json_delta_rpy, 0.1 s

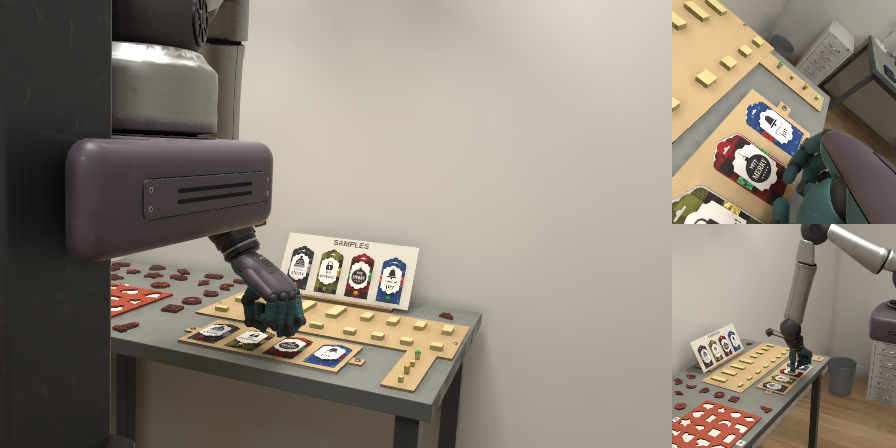R 440 52 26, 0 6 -100, 1 -100 -6, 7, tips 18 31 107, 18 63 109, 6 44 74, -10 40 66, -21 39 60. Base. Camera -393 -374 348, 92 36 -15, 37 -93 6

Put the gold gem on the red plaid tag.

{"arm": {"position": {"x": 2.4, "y": -24.3, "z": -0.4}, "rotation": {"roll": -0.3, "pitch": 0.0, "yaw": 0.0}, "grip": 0.06, "ring": {"ring_x": 0.0, "ring_y": 0.0, "ring_z": 1.0}}}
